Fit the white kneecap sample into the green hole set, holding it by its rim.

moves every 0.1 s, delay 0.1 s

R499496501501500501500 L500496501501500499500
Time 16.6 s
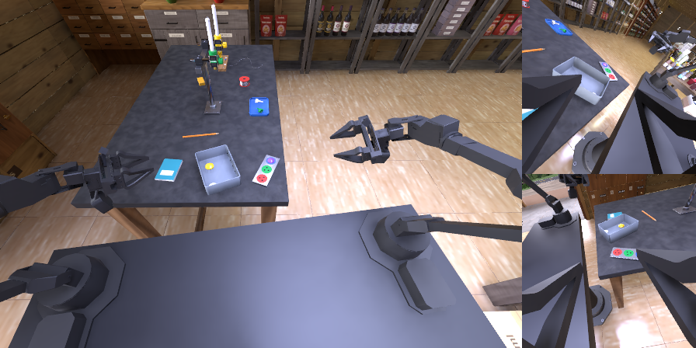C551 R555609364407537504501493600066 L427614343580534550557484420066

R492498502500498498500 L495506502497497500500
R480500504498494494500 L487522503490491502500
R462504507495489487500 L479538504484486503500
R445508508493484481500 L473548504481483505500
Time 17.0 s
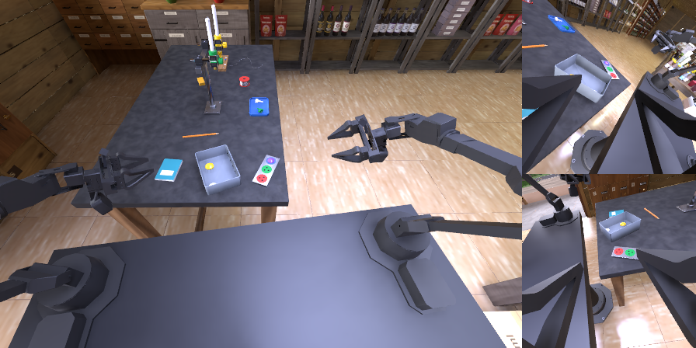C551 R552610364409541500498494600066 L425617343577537552561480423066

R430513507493482477500 L471550503480482505500
R420516506495481475476 L470550501480481505500
R415519503499483475500 L475540499484484504500
R413520500502485477500 L483526499
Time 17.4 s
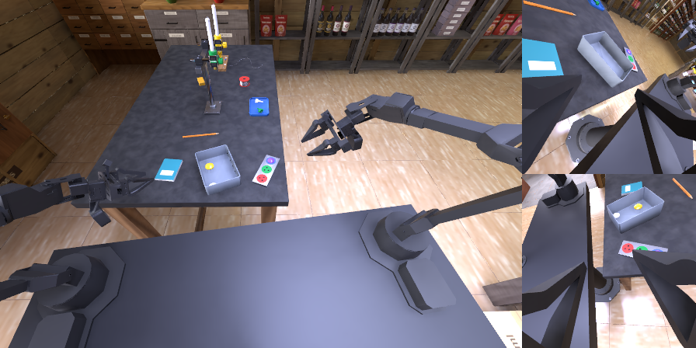C551 R532614366423561480480506598044 L417632343565551556575469441066

R413521496505487479500
R414521493507488481500
R414521489509490483500 L497503501
R415521485510491486500
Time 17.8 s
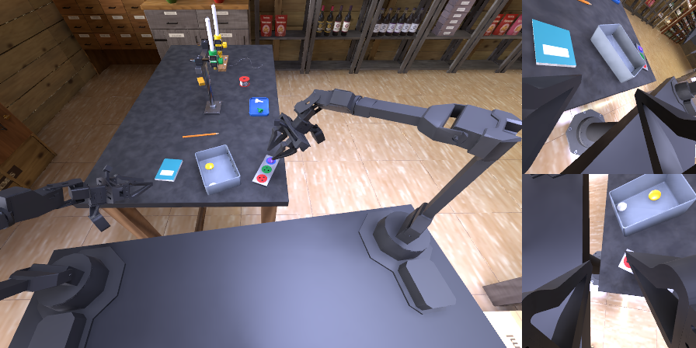C551 R507622365443578474469509595042 L414636343561555556578467447066

R417522480511493488500
R420522476513494491500 L499501500499499500500
R427523478512495495500
R437523483510496499500
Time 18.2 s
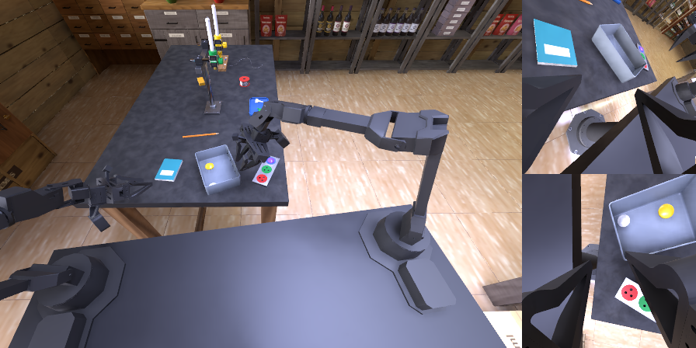C551 R483630359456588480464504593042 L414637343561556556579467448066

R450522491507497502500
R463518498504499504500 L500500501
R475511501
R485503502502500504500
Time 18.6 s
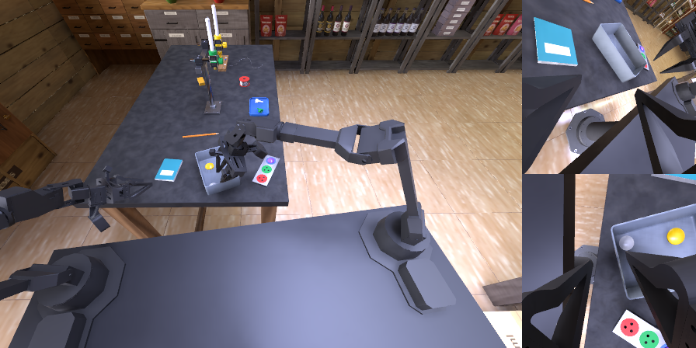C551 R469639355458589484461498592042 L414637343561556556579467448066

hold
hold
hold
hold
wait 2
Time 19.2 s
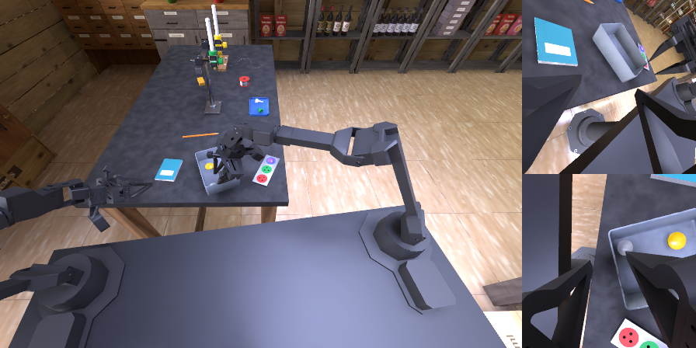C551 R467641356457589485462497592042 L414637343561556556579467448066

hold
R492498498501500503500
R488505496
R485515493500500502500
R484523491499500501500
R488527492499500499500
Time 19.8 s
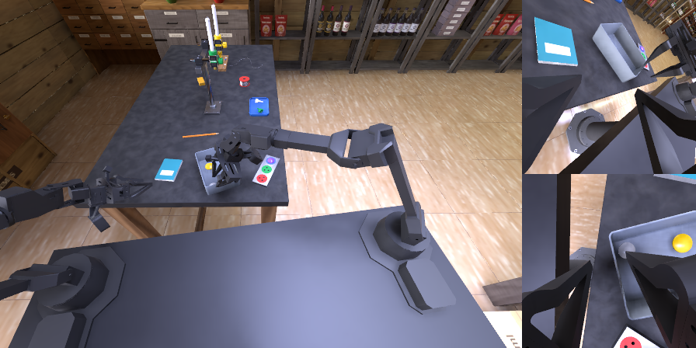C551 R465645355457589485462497592042 L414637343561556556579467448066

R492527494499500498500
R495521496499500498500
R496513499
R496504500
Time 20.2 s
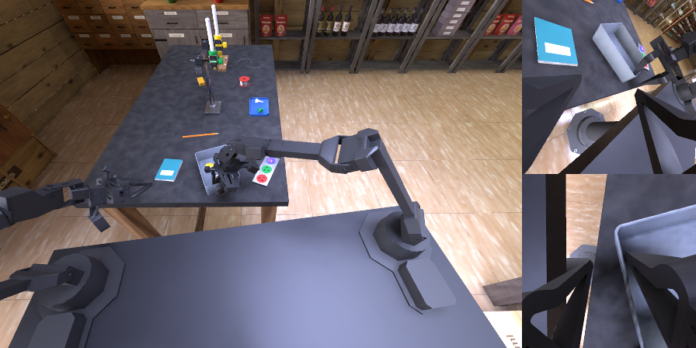C551 R464656353461590483461500592042 L414637343561556556579467448066

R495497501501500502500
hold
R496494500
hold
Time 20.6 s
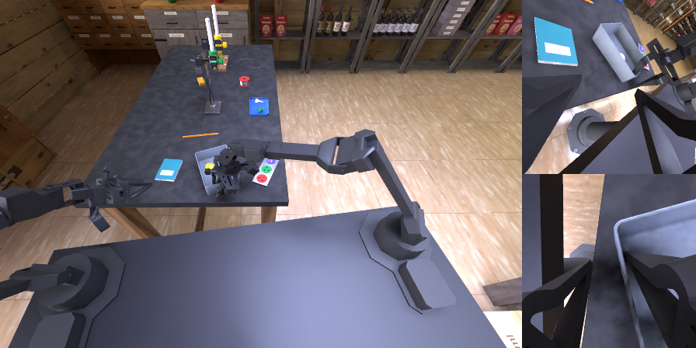C551 R463658353461590483462501592042 L414637343561556556579467448066

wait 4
R497474500502500504500
R498456501503500507500
R498437505503500510500
R499424512504500512500
R503435527502500509500
R507457544501500503500
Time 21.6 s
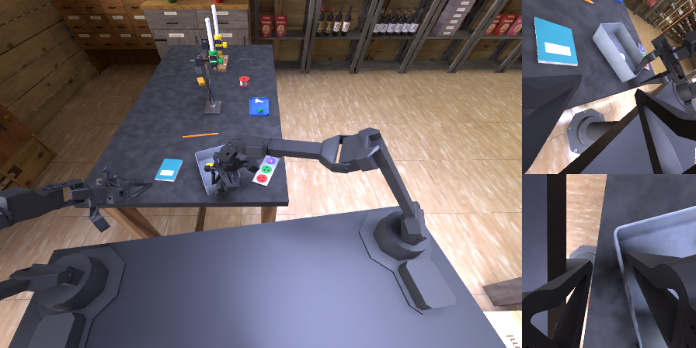C551 R464652353459590484461499592042 L414637343561556556579467448066

R513469559500500500500
R517479566500500498500
R518488562500500497500
R516488552500501498500
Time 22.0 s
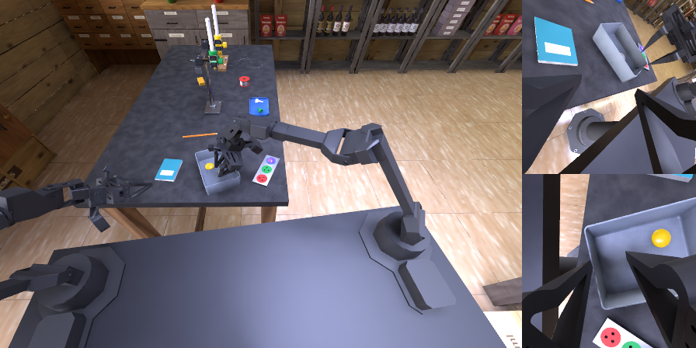C551 R467643367459590484461499592042 L414637343561556556579467448066

R511489535 L500499501
hold
hold
hold
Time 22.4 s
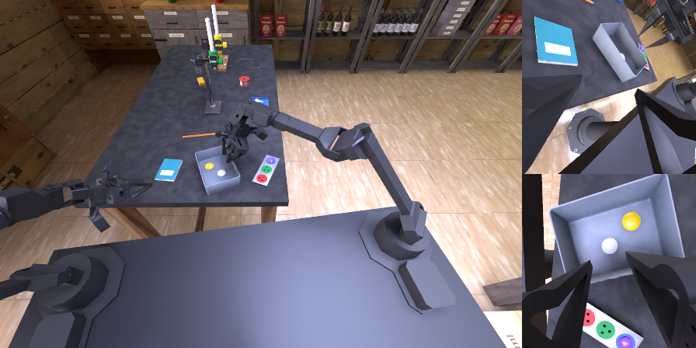C551 R471642380461591483462501592042 L414637343561556556579467448066

hold
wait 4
R491496498500499505500
R484503494500499508500
R479513491499499510500
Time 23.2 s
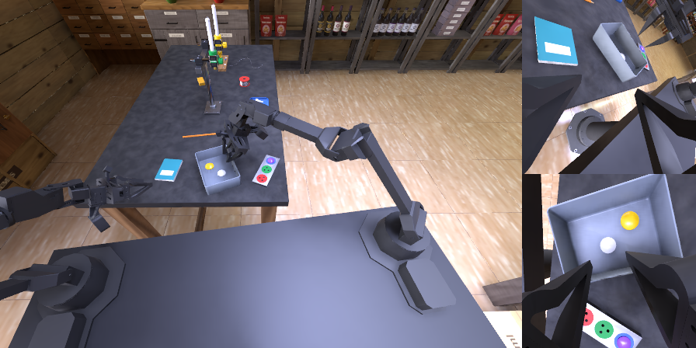C551 R470642381460590483461500592042 L414637343561556556579467448066

R478523489498499508500
R483528491
R488529495498499502500
R493523498
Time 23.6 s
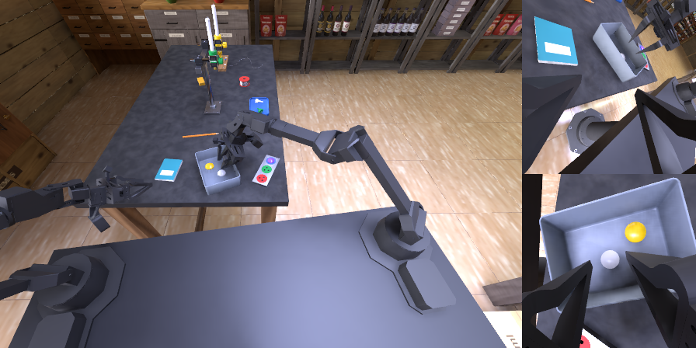C551 R465650378454587481461500592042 L414637343561556556579467448066

R496516499499500500500
R496506500
R497500500
hold
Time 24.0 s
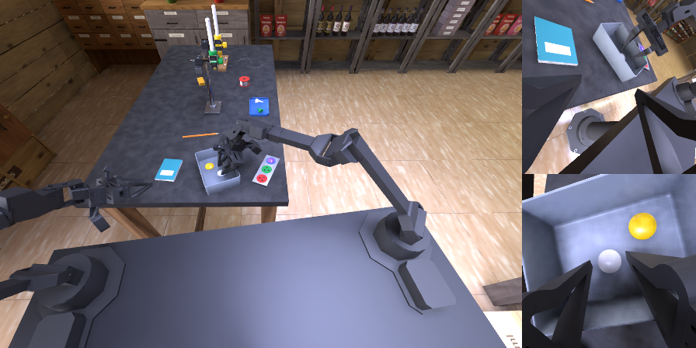C551 R464657378456587479460502592042 L414637343561556556579467448066

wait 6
R497495499
R497498499501500501500
R497500499
R497502499
R498502500
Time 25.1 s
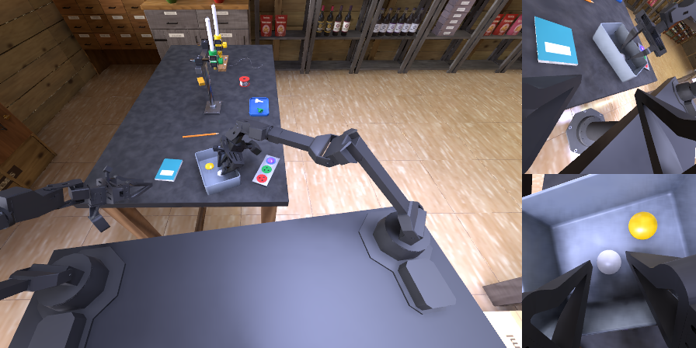C551 R464658378456587480461501592042 L414637343561556556579467448066

R498502500
hold
R498498500
hold
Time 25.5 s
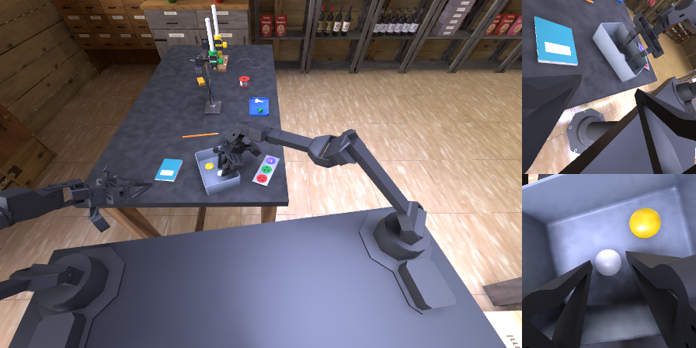C551 R464660378456588480461501592042 L414637343561556556579467448066

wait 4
R498497500500500500500
hold
R498498500
hold
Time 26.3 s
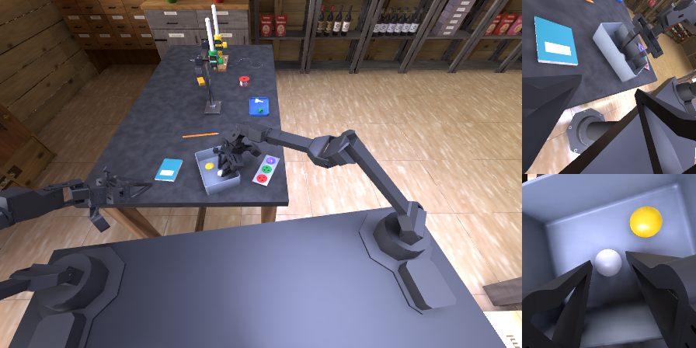C551 R464660378456588479461502592042 L414637343561556556579466448066

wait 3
R499496500501499501460
R499496500501499501460
R499496500501499501460
R499496501501500501490
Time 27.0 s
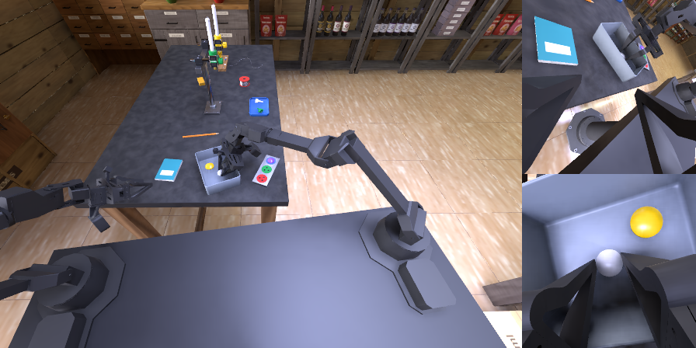C551 R464660378456588479461502592031 L414637343561556556579466448066

R499496500501500501490
R499496500501500501490
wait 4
R498489501
R497479502502500502500
R497456502503500505500
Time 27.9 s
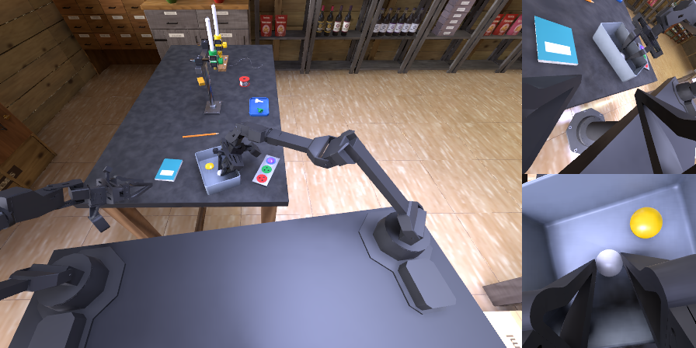C551 R464660378456588480461502592031 L414637343561556556579466448066

R496432501505499508500
R499418502505500511500
R503408504506500512500
R514413505504501508500
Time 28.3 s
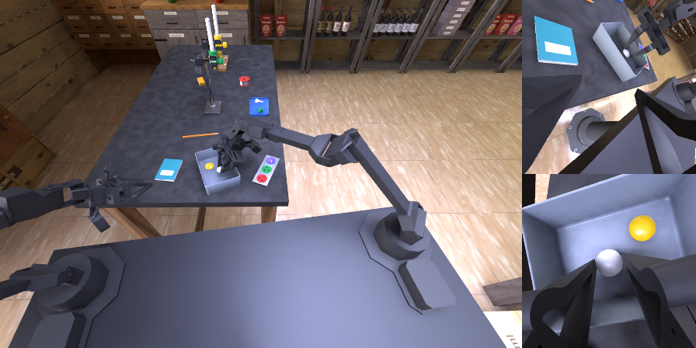C551 R464653378455587480460500592031 L414637343561556556579466448066

R527426505502500503500
R532437504501500500500
R531444504501500499500
R522453503
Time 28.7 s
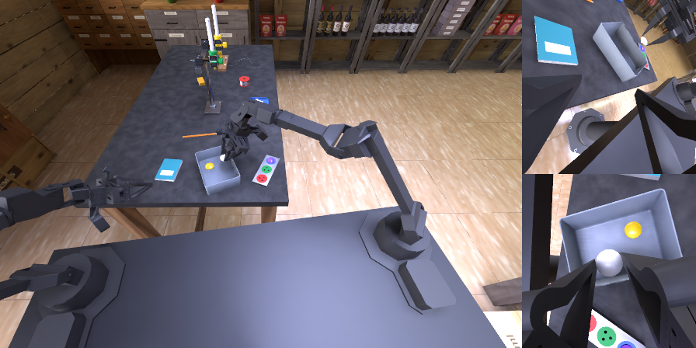C551 R471639379455587480460501592031 L414637343561556556579466448066

hold
hold
hold
hold
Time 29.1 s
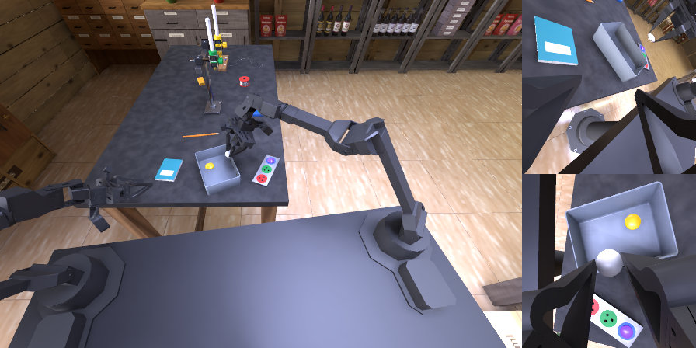C551 R474636380458588479460503592031 L414637343561556556579466448066

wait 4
R510475501504499505500
R520481502504496506500
R533488504505493507500
R543493506505492508500
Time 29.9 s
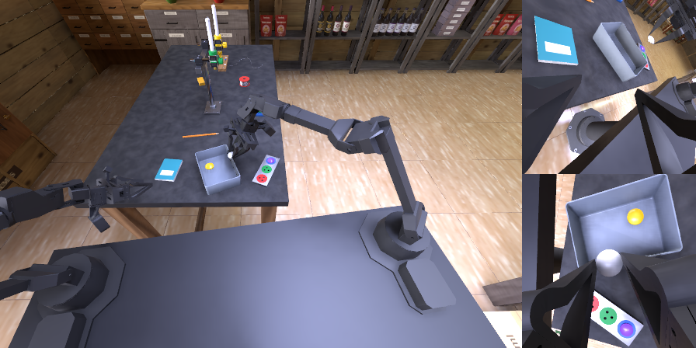C551 R478638380458588478457502590031 L414637343561556556579466448066

R550497507506491507500
R553500507506491507500
R554501506505491506500
R551504505505492506500
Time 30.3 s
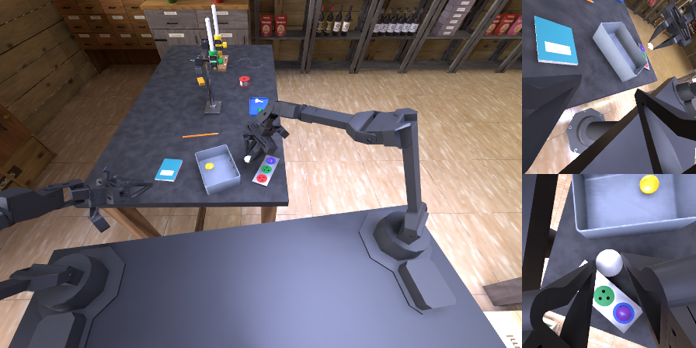C551 R493645381458588476447498585031 L414637343561556556579466448066

R542511504503494504500
R531517503501496502500
R518513503500498501500
R507505504
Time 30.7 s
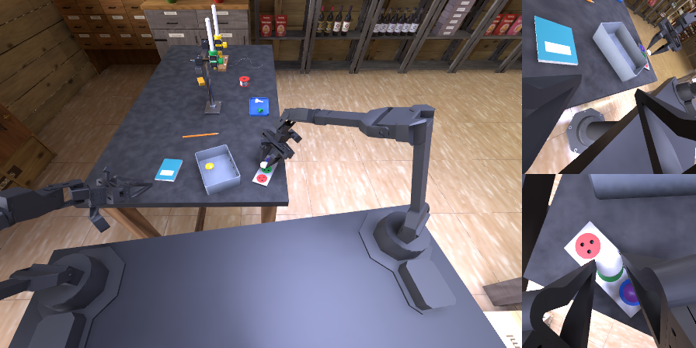C551 R506653382460587473441498580031 L414637343561556556579466448066

R501500504
R499499502501501501500
R499499502
hold
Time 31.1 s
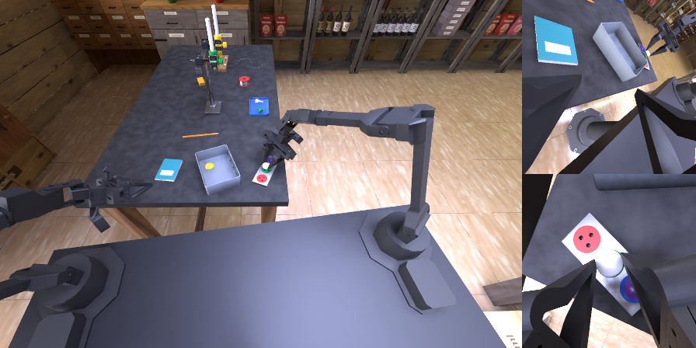C551 R507654383459587473440497580031 L414637343561556556579466448066

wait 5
R500499501499501501500
R500501502498501501500
R499504502
R499505503
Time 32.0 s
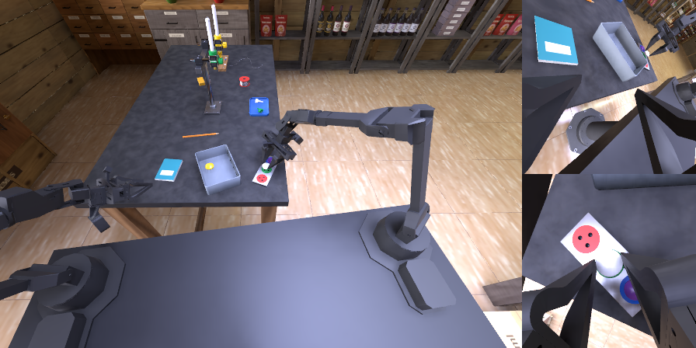C551 R507655383459587472441498581031 L414637343561556556579466448066

hold
R498500503501500501500
hold
hold
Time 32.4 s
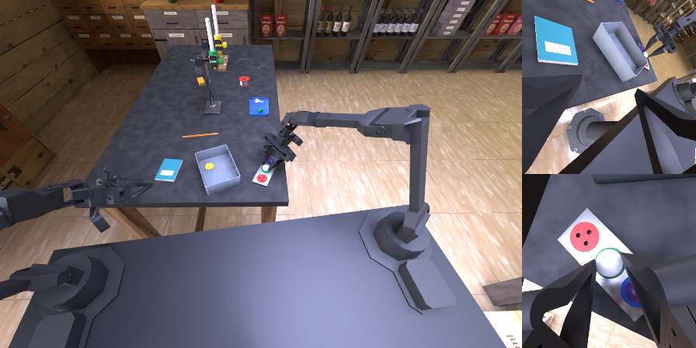C551 R507657383460587471441499581031 L414637343561556556579466448066

R498496503
hold
hold
R498498502
R497500501501500500500
R497502501
R498504501
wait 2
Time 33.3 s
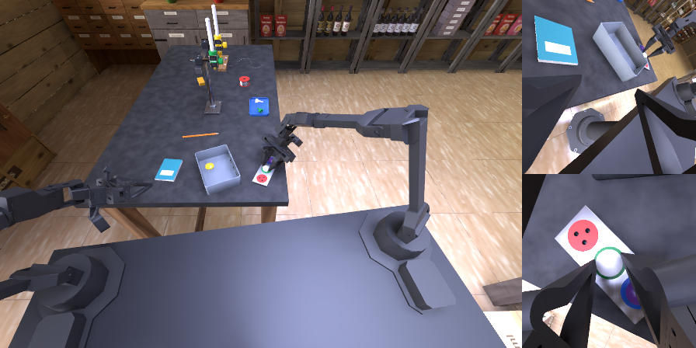C551 R507659383460587471441500581031 L414637343561556556579466448066

hold
hold
hold
hold
hold
R497489502502500502500
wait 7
R497489502502500502510
hold
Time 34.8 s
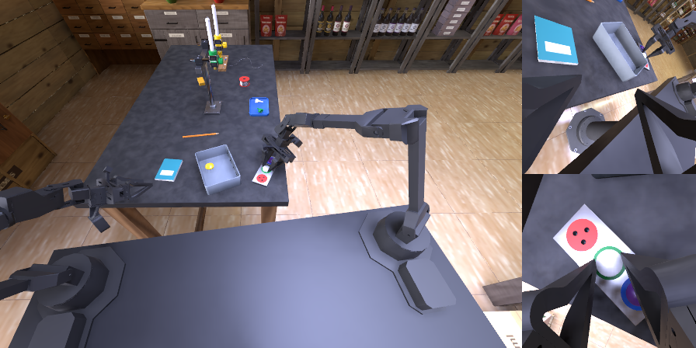C551 R507659383460587471441500581033 L414637343561556556579466448066

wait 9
R497480502503500503500
R497469502504500504500
R501457500504500505500
R505445498
R511436495506500507500
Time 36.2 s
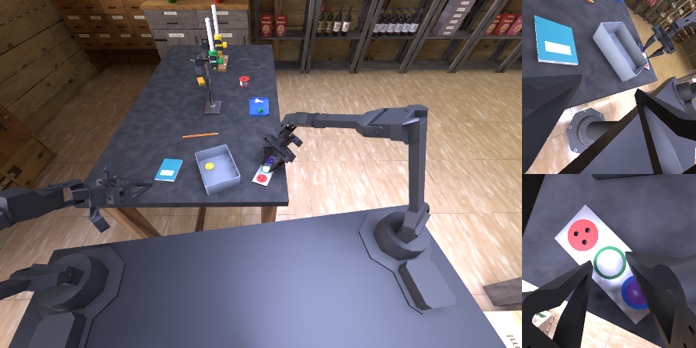C551 R507658383460587471441500581041 L414637343561556556579466448066

R518434490506500508500
R526436484508501510500
R532441480509501512500
R532449479509501512500
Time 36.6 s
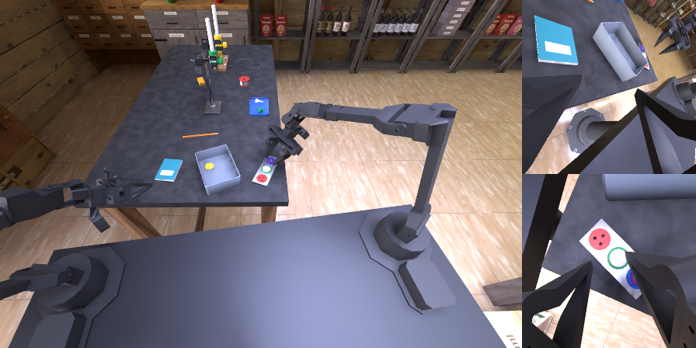C551 R512644380456586474441495580041 L414637343561556556579466448066

R527458482508501510500
R519468488506501508500
hold
hold
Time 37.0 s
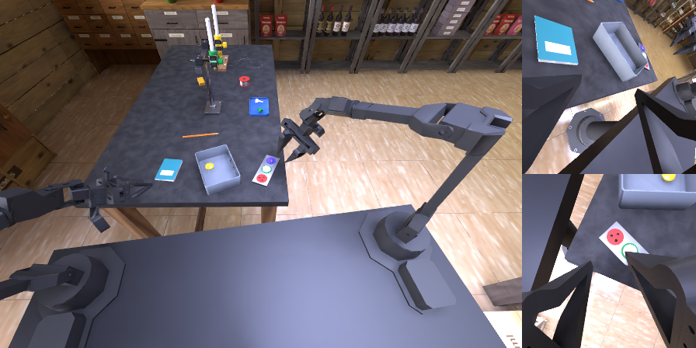C551 R521634374449583478442485580041 L414637343561556556579466448066

hold
hold
hold
hold
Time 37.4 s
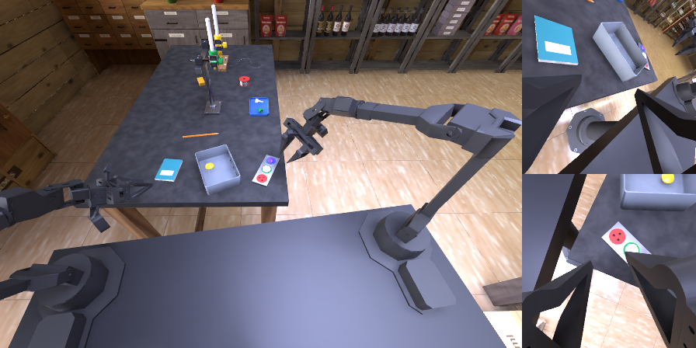C551 R522634373448583479442485580041 L414637343561556556579466448066

hold
hold
hold
hold
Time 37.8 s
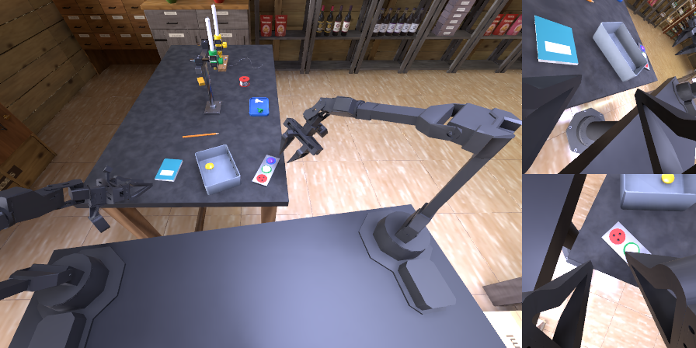C551 R522634373448583479442485580041 L414637343561556556579466448066

hold
hold
hold
hold
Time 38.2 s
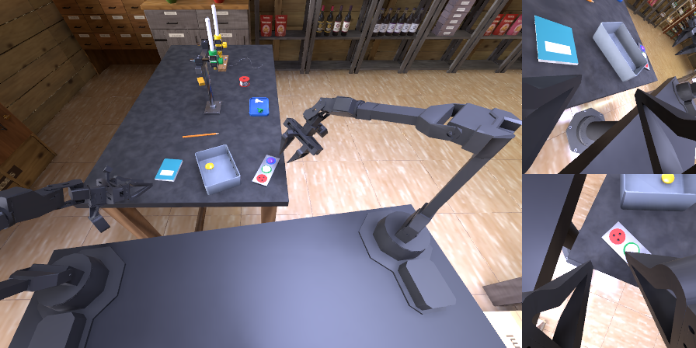C551 R522634373448583479442485580041 L414637343561556556579466448066

done
